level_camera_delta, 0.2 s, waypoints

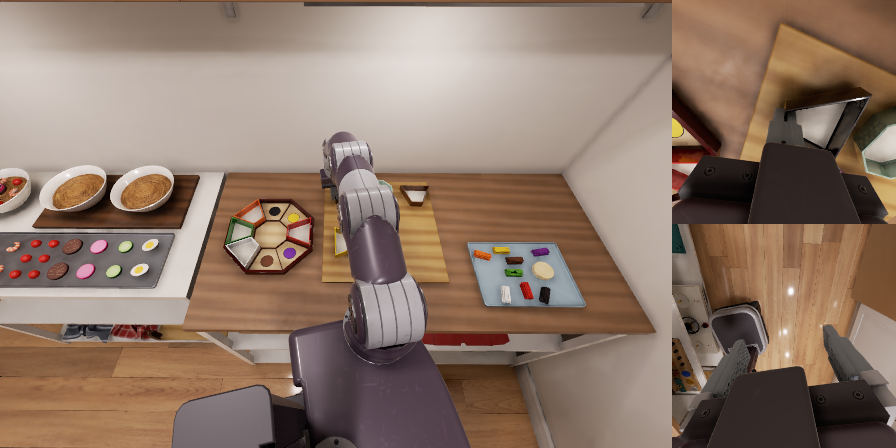R 522 591 -416, 0 100 0, 21 0 -98, 94. L -5 810 672, 0 100 1, 98 0 17, 2. Base. Head 78 56. Camera 844, 0 83 56, 100 0 0

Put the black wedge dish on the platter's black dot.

R499500499500500500500 L497461499501500500498 B500500500 E499500
